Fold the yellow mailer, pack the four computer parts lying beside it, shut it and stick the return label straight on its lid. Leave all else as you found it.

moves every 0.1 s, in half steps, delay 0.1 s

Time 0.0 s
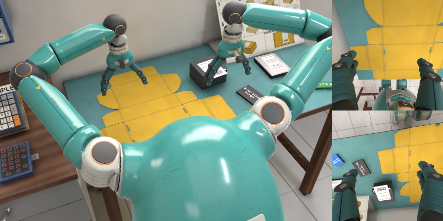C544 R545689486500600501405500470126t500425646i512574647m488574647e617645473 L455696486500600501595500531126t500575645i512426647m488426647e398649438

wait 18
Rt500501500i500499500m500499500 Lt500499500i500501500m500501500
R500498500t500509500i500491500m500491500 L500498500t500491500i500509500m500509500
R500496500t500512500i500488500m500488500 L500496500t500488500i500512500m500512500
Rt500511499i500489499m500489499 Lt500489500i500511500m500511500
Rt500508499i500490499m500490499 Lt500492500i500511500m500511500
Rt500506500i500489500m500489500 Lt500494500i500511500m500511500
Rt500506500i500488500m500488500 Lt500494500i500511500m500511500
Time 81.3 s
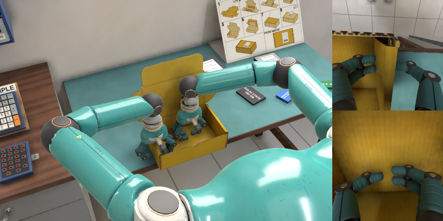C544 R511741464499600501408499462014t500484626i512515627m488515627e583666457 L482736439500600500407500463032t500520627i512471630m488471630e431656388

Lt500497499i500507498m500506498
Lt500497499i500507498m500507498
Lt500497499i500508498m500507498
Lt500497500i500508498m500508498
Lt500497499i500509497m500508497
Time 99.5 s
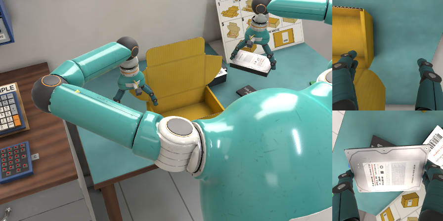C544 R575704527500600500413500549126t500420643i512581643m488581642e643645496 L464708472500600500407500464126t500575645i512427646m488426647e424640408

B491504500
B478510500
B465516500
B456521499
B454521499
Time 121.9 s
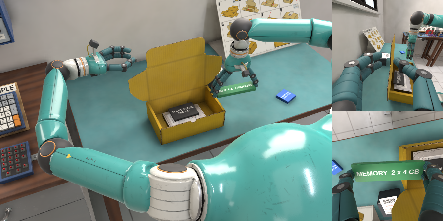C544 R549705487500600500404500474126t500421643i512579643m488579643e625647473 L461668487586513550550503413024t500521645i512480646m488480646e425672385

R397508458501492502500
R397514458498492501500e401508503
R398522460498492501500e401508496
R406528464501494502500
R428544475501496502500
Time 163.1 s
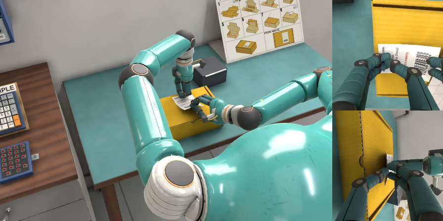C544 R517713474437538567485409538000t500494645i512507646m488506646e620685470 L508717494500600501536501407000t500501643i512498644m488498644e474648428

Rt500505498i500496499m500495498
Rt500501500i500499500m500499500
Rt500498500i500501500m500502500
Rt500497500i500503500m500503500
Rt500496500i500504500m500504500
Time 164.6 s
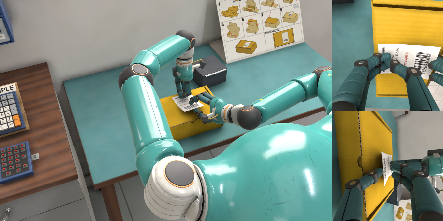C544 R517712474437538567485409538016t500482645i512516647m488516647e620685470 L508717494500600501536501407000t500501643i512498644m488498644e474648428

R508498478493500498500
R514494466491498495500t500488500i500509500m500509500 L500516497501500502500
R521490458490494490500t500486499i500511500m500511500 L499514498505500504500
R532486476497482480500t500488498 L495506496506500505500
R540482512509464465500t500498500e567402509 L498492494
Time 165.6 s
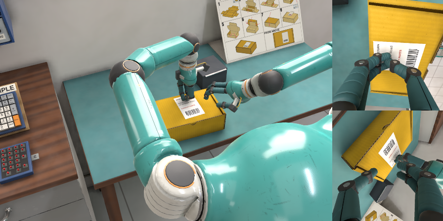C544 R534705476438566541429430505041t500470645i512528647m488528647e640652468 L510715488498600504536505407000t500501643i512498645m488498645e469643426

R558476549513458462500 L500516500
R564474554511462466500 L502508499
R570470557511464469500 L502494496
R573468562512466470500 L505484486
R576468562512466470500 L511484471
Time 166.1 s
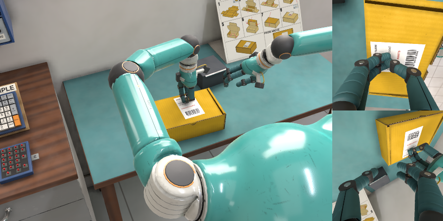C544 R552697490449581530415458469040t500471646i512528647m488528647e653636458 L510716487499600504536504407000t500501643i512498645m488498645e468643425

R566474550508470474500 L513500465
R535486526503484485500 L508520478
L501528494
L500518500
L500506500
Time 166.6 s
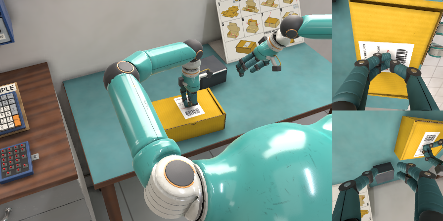C544 R564693498457586526416472454040t500471646i512528647m488528647e657634454 L512717482499600505536505407000t500501643i512499644m488498644e465642424

L502492496e502488499
L505482486
L511484471
L513500465
L508520478
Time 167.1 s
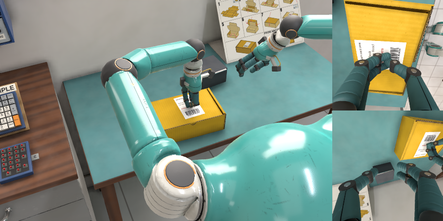C544 R563693498457586526416472454040t500471646i512528647m488528647e657634454 L514714478498600504536505407000t500501643i512498645m488498645e464639423

L502528496
L501518502
L500500500
L498470501
L492440499t500487492i500511495m500510495e494466489
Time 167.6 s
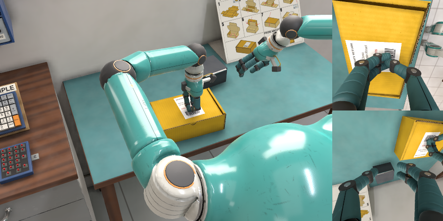C544 R563693498457587526416472454040t500471646i512528647m488528647e657634454 L515716476498600504536504407000t500501643i512499645m488498645e463640423

L477432490t500498497i500501498m500500498e481458479
L458442479t500515501i500486501m500486501e463464468
L438452469t500520503i500480502m500482502e447470458
L423458463t500521503m500482502e438474449
L419458461i500489501m500490501
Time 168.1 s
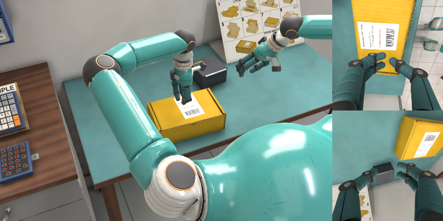C544 R563693498457586526416472454040t500471646i512528647m488528647e657634454 L504700471498600505536505407014t500516645i512485646m488484646e455631416

L419458461i500495500
L421458463
L433466469
L464482483
hold
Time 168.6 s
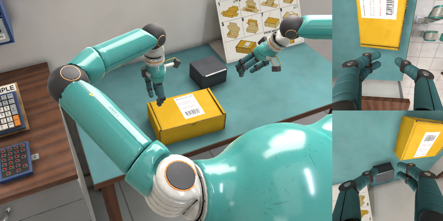C544 R563693498457586526416472454040t500471646i512528647m488528647e657634454 L483690462499600505536505407030t500524645i512477647m488478646e440627400

hold
hold
hold
hold
hold
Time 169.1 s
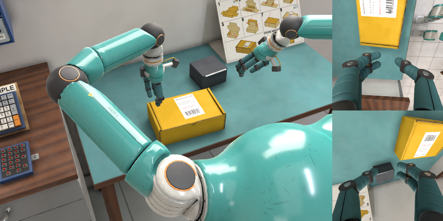C544 R563693498457586526416472454040t500471646i512528647m488528647e657634454 L483690462498600504536505407030t500524645i512477647m488478646e439627399

L500500500
hold
hold
hold
hold
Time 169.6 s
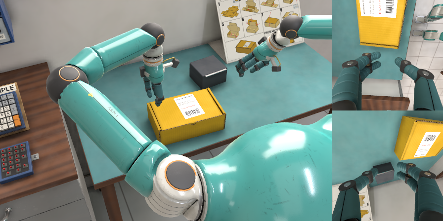C544 R563693498457586526416472454040t500471646i512528647m488528647e657634454 L483690462498600504536504407030t500524645i512477647m488478646e439627399

done
